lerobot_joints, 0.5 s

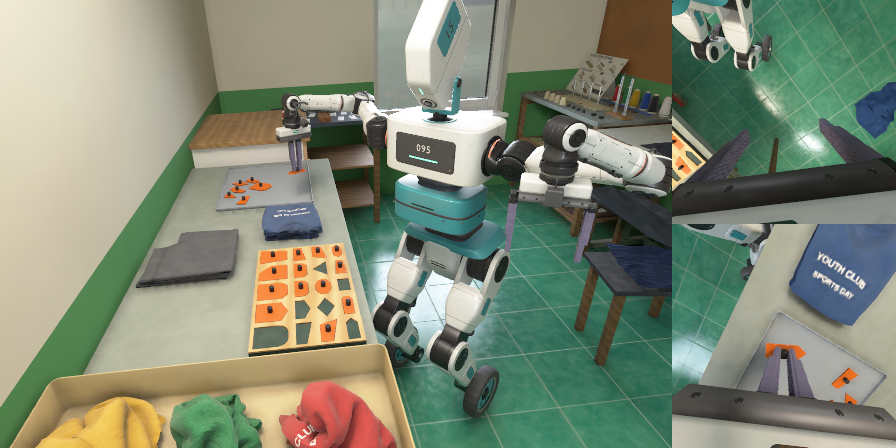R joints 83 132 -73 111 -81 99 -91, 134 -603 919, 0 0 -100, 95 -31 0, 12. L joints 162 84 -132 113 -72 115 -129, 320 430 1015, 0 0 -100, -35 94 0, 128. Torso joints 276. Base. Camera 1216 702 1529, -62 -63 -46, -70 72 -4
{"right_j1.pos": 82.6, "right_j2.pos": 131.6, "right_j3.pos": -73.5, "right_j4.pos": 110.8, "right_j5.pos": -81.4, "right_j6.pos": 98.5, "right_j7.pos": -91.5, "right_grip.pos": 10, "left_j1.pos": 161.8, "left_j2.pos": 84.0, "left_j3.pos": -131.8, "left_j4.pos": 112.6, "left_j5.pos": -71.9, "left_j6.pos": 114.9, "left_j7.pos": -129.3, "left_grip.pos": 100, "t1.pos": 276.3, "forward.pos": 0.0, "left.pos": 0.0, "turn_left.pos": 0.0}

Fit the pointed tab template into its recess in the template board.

{"right_j1.pos": 82.6, "right_j2.pos": 131.8, "right_j3.pos": -73.5, "right_j4.pos": 110.8, "right_j5.pos": -81.4, "right_j6.pos": 98.5, "right_j7.pos": -91.7, "right_grip.pos": 5, "left_j1.pos": 161.7, "left_j2.pos": 83.8, "left_j3.pos": -131.8, "left_j4.pos": 112.6, "left_j5.pos": -71.8, "left_j6.pos": 114.7, "left_j7.pos": -129.2, "left_grip.pos": 100, "t1.pos": 276.3, "forward.pos": 0.8, "left.pos": 0.0, "turn_left.pos": -5.2}
